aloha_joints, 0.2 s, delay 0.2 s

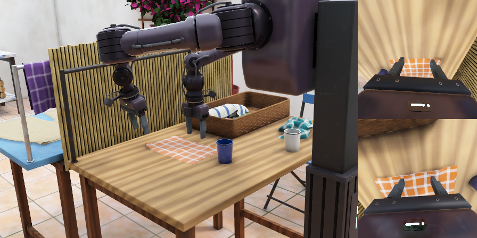R joints 75 16 -98 70 -73 -9 57, 515 -67 49, 0 0 -100, -100 7 0, 70. L joints 82 39 -95 78 -72 8 31, 543 179 130, -3 -24 -97, 99 -13 0, 69. Torso joints 795. Camera -588 998 583, 72 -63 -29, -67 -74 -5
[1.437, 0.687, -1.652, 1.357, -1.261, 0.143, 0.541, 0.63, 1.310, 0.283, -1.718, 1.220, -1.276, -0.160, 0.997, 0.63, 0.795]

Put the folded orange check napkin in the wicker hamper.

[1.372, 0.616, -1.640, 1.363, -1.209, 0.073, 0.659, 0.63, 1.306, 0.279, -1.717, 1.206, -1.253, -0.149, 0.958, 0.63, 0.795]
